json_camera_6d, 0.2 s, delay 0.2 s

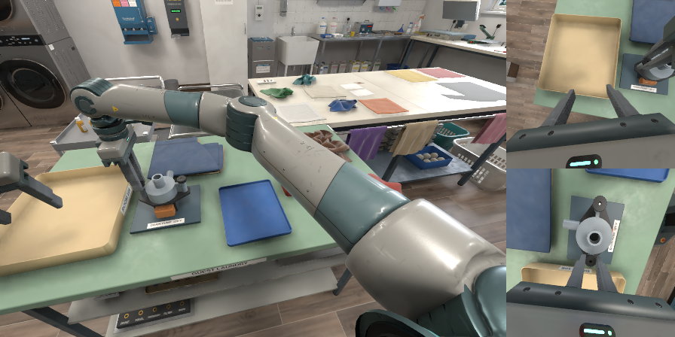R -341 44 618, 0 76 65, 21 63 -75, 24. L -474 87 442, -20 47 86, 88 -31 37, 77. Base. Head -25 40. Camera 562, 0 -77 -64
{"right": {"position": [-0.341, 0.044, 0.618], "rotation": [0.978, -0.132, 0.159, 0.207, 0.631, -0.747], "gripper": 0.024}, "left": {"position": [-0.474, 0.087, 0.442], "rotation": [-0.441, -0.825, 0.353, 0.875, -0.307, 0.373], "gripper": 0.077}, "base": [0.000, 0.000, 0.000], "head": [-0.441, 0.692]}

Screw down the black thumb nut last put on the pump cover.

{"right": {"position": [-0.341, 0.045, 0.617], "rotation": [0.753, -0.420, 0.506, 0.658, 0.482, -0.579], "gripper": 0.035}, "left": {"position": [-0.474, 0.087, 0.442], "rotation": [-0.441, -0.825, 0.353, 0.875, -0.307, 0.373], "gripper": 0.077}, "base": [0.000, 0.000, 0.000], "head": [-0.441, 0.692]}
